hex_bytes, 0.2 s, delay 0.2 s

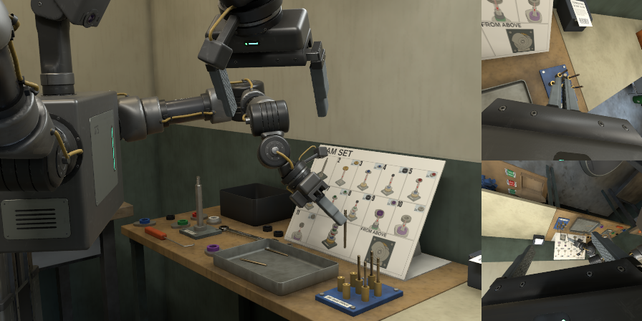R 41 49 699, 20 82 53, -94 0 35, 110. L 209 340 1189, 68 72 -15, 8 -28 -96, 5. Base. Camera 502, 0 17 99, 100 3 0

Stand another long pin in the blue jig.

8008008008008008000007618008AB82B81B8ADFFF800800800
